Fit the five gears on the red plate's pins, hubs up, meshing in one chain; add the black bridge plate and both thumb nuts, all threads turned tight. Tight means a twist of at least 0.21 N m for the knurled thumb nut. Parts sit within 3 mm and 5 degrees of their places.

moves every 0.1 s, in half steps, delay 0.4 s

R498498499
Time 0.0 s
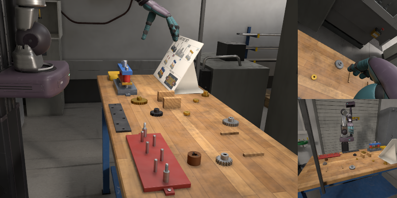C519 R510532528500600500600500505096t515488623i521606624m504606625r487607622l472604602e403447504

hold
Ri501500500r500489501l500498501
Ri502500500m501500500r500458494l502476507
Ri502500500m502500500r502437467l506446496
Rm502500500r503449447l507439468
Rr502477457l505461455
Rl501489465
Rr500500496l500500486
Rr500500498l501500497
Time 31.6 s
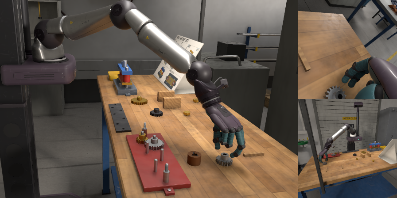C519 R559604442500600500568500427035t515521624i524572625m506572625r490540566l478539560e478513512

Rt500504500i500495500m500495500
Ri500495500m500495500
Rt500504500i500495500m500495500
Rt500504500i499500500m500495500
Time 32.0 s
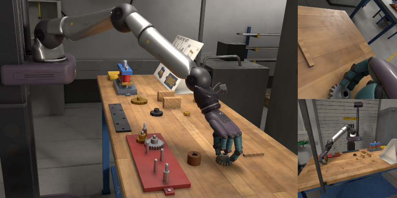C519 R559608443500600500568500427026t515525624i524566625m506566625r490540566l478539560e478515512

Rt499504500m500500499
Rt500504499i499497499m500497499
Rt501512496i499492498m499493497r500501498l501501498
Rt502519493i499488496m499489495r500500497
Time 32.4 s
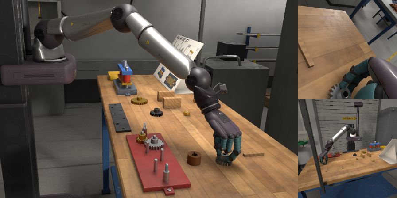C519 R559607443500600500568500427018t516528624i524561626m507561626r490540566l478539560e478515512

Rt501517495i499491498m499491496r500500497l501501497
R497498500t501513496i499494498m500493497r500500497
Rr500500497l500500498
Rr500500497l500500498
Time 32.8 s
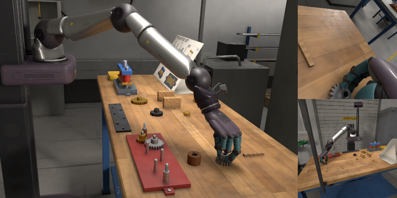C519 R559608443500600500568500427014t516531624i524559625m506560625r490540564l479540558e478515512

Rr500500497l500500498
hold
R497490500r500501497l500501498
R497478500
R496456502500496500500
R495430503500490500500t500514496i499494498r500501499l500501498
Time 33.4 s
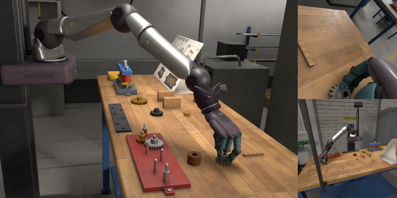C519 R559608443500600500568500427015t516530624i524559625m506560625r490540559l479540554e478515512

R473410503500478500500
R444398504500460500500t501516495i499493498m499492497r500501499
R410406508500442500500t501518494i499492497m499490496r499501499
R385426513501430498500t502519494i498491497
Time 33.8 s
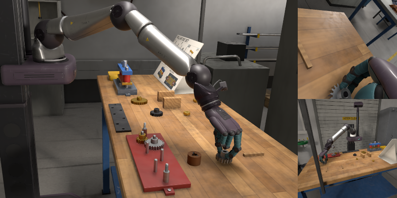C519 R559602442499600500570500428015t516530624i524559625m506560625r490541557l478541552e477511512

R372452515501422498500t502520493i498490496m500489495
R366472515501420498500r500501500
R365484517501420498500
R361494516501420498500
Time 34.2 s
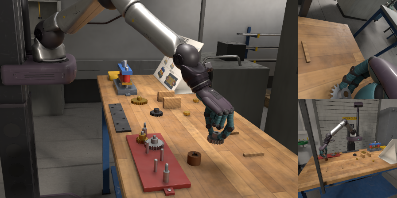C519 R546587443499600500587501451014t515531624i524559625m506560625r490542556l478542551e460491501

R359508515501424498500
R361522513501430498500
R386538511501446498500
R423550509503464500500
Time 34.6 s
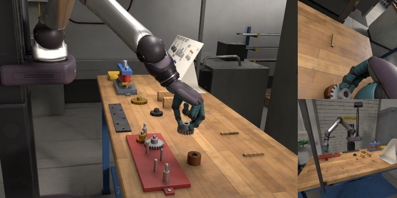C519 R523584445499600499600501495014t516531624i524559625m506560625r490543556l478542551e433484484

R459546507503482500500
R482530505503492500500
hold
R496502502
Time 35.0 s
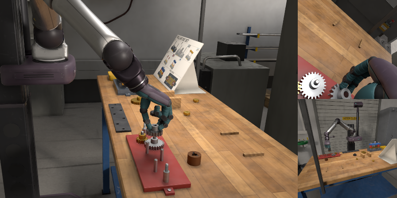C519 R504589447500600499596500527014t516531624i524559625m506560625r490543556l478542551e419486477

hold
hold
hold
hold
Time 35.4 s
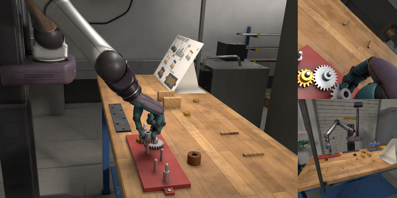C519 R501594447500600500594500533014t516531624i524559625m506560625r490543556l478542551e416490473

hold
R500498503
hold
hold
R499498502
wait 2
R499500502
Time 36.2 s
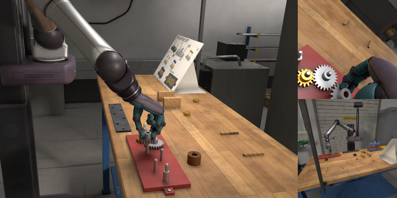C519 R501594447500600500595500533014t516531624i524559625m506560625r490543556l478542551e416490473

R499504502
R499508502
R499510502
R499512502
R499512502
R499512502
R499510502
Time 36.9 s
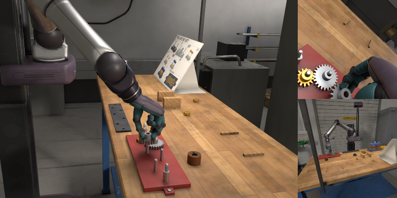C519 R501595447500600500595500533014t516531624i524559625m506560625r490543556l478542551e416491473

R499510502
R499510502500498500500
R499510502
R499512502
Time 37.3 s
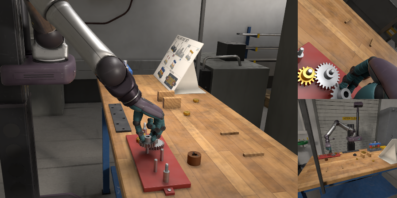C519 R501598447500600500594500533014t516531624i524559625m506560625r490543556l478542551e416493472

R499512502
R499512502
R499510502
R499510502
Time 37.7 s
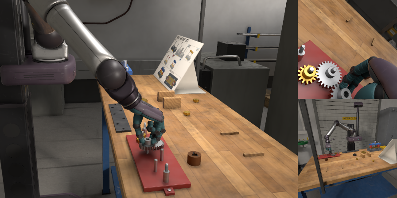C519 R501600447500600500594500533014t516531624i524559625m506560625r490543556l478542551e417495471

R499510502
R499512502
R499510502
hold
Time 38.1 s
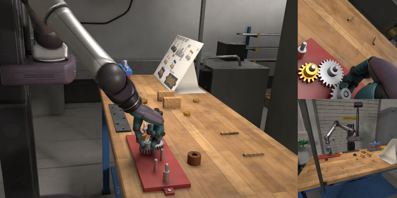C519 R501602447500600500594500534014t516531624i524559625m506560625r490543556l478542551e417496470

hold
Rt500515496i499493498m500492497
R499498502t500505499i500498499m500497499
R499496502t500499500i500501500m500501500
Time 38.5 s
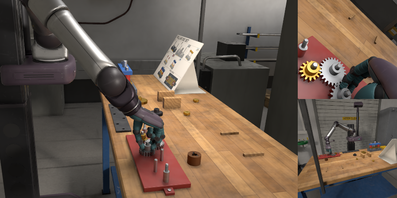C519 R501604447500600500594500534014t516531624i524559625m506560625r490543556l478542551e417497470

R497490503t500497500i500503500m500503500
R497466503t500495500i500505500m500505500
R498436509t500487500i501516500m500515500r500498503l500498504
R496410531500498500500t500491500i500513500m500513500r500499503l500499503
R495398560500494500500t499494500m500508500r500498506l501498506
R492412594500492500500t499499500i499502500l501500503
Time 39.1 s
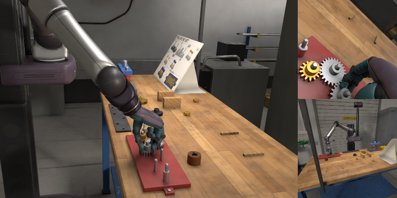C519 R501603447500600500594500533021t516527624i524562625m507563625r490543556l478542551e417496470

R491434620500490500500l500500503
R489462637500488500500r500500502l500500502
R489480645500488500500r500500502
R489492648500488500500r500500502
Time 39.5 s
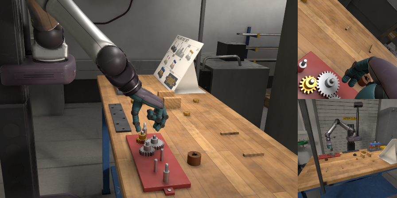C519 R501589453500600500594500535042t515518624i524575625m507575625r490541561l478540556e415487475

R488498650500488500500r500500502l501500501
R488498650500486500500
R488500650500484500500
R488498647500484500500l500499501
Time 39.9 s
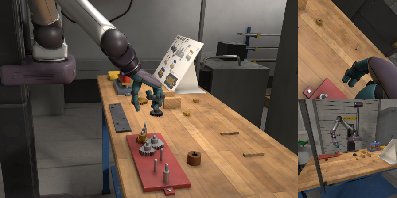C519 R499582479500600500591500542042t515518624i524575625m507575625r490541564l478540558e411473486

R488500647502486501500
R487500648502486501500
R488500650500486500500
R487500648500486500500
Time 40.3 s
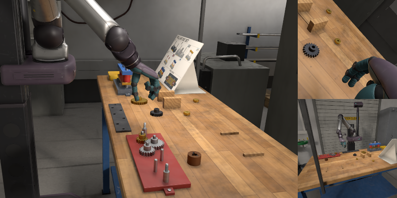C519 R497582505500600499587500550042t515518624i524575625m507575625r490541566l479539559e412468492

R488498647500486500500
R488500647500486500500
R488502647501488498500
R488510647501488498500
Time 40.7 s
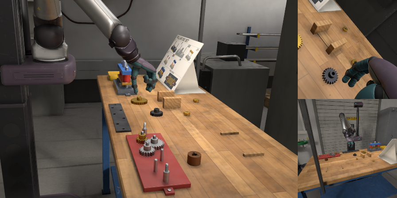C519 R495582530500600499582501557042t515518624i524575625m507575625r490541566l479539560e418464498

R489520642501488498500
R488542628500490500500
R491560607500492500500
R492570570e601560501
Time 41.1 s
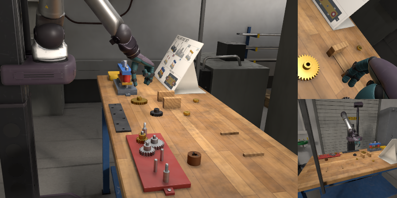C519 R493583556500600499578500563042t515518624i524575625m507575625r490541566l479539560e427462506

R495564536
R496544510
hold
hold
